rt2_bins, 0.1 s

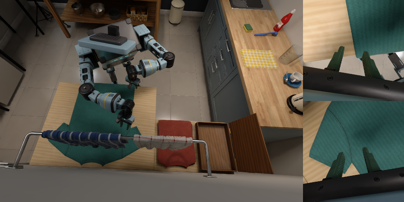R 695 -206 110, 29 -37 -88, -79 -61 0, 42. L 397 0 86, 0 0 -100, -80 -61 0, 42. Base. Camera 996 -180 1131, -35 22 -91, 46 89 4

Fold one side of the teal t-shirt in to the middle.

0 128 128 128 128 128 128 157 128 128 128 128 128 128 157 126 114 136
